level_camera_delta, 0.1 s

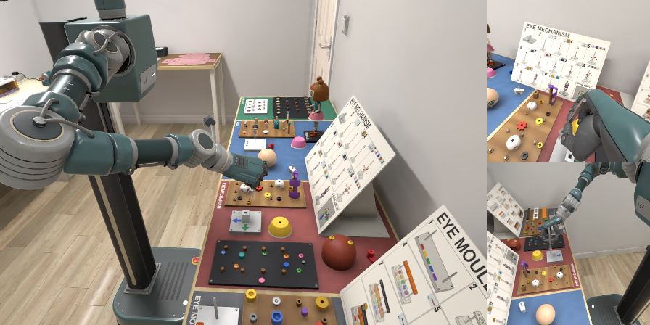R 8 485 703, 13 89 44, 99 -11 -8, 0, tips 18 36 106, 19 53 108, 6 45 63, -10 43 56, -22 42 51. Base. Camera 615, -2 52 85, 100 4 0

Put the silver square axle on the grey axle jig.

R482513475487503504500t501506497i501494497m500500500r500500500l501500500 B500500500
